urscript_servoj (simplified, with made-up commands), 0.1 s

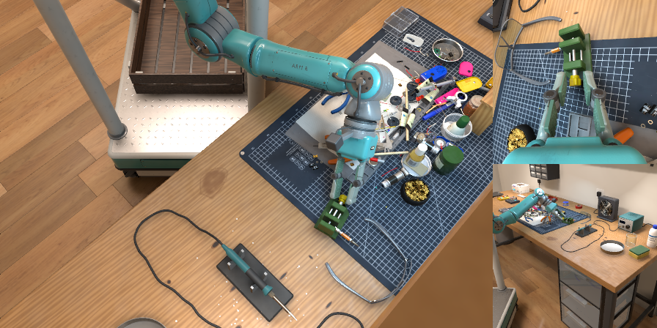R joints -57 19 90 -44 -88 -88, 784 438 32, 73 -16 -67, -51 -78 -37, 24. Camera 1132 247 858, -45 -1 -89, -1 100 -1
servoj([-0.9871, 0.3280, 1.5764, -0.7679, -1.5359, -1.5442])
rq_move(190)

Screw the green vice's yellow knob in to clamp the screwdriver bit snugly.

servoj([-0.9870, 0.4789, 1.3736, -0.7836, -1.7562, -1.7605])
